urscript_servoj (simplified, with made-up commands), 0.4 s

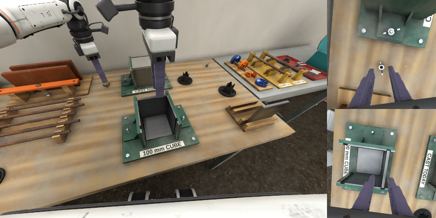R joints 131 9 -110 87 -49 83 -34, 419 -2 951, 0 0 -100, 98 20 0, 32. L joints 107 18 -122 36 -59 88 -47, 636 272 855, 0 0 -100, -86 -50 0, 34. Torso joints 212. Base. Head -3 50. Camera 147 -4 1176, 64 -3 -77, -5 -100 0
right: servoj([2.2861, 0.1639, -1.9255, 1.5139, -0.8521, 1.4407, -0.5951])
right: rq_move(192)
left: servoj([1.8666, 0.3165, -2.1333, 0.6312, -1.0336, 1.5399, -0.8186])
left: rq_move(187)
set_torso([0.212])
set_base([0.000, 0.000, 0.0000])
set_head([-0.0531, 0.8716])

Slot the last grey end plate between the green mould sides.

right: servoj([2.3722, 0.4225, -1.9510, 1.6894, -0.8597, 1.5083, -0.6682])
right: rq_move(183)
left: servoj([1.8672, 0.3158, -2.1332, 0.6301, -1.0336, 1.5411, -0.8188])
